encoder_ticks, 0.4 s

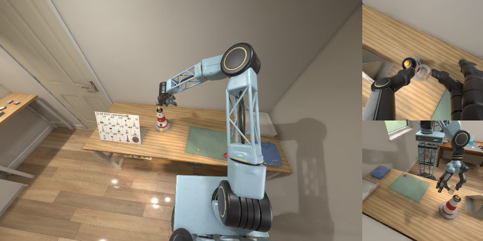R joints 5 53 49 100 93 -37 -16, 787 374 354, 46 16 -87, 32 -95 0, 35, tips 0 -30 175, 30 95 176, 0 28 177, -30 95 176. Torso joints 740. Camera 16 206 1085, 63 2 -78, 3 -100 0
2106,2649,2607,3186,3109,1628,1869,35,0,-30,175,30,95,176,0,28,177,-30,95,176,740

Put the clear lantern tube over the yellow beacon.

2061,2669,2623,3124,3143,1597,1822,20,0,-22,174,30,95,176,0,19,175,-30,95,176,740
